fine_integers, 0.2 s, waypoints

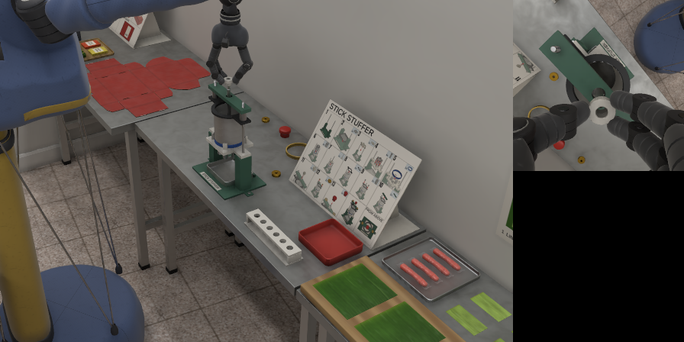R 581 -211 367, -2 0 -100, -79 62 2, 19, tips 0 -20 176, 15 21 178, -15 21 178. Base. Camera -200 -2009 1330, 36 75 -56, 90 -43 1
58081,-21150,36744,13693,-28050,-211,1860,0,-2023,17607,1517,2109,17793,-1517,2065,17779,0,0,0

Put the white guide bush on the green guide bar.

58137,-21259,35589,13701,-28077,-198,373,0,-1112,17281,1517,1215,17511,-1517,1277,17546,3,6,-1
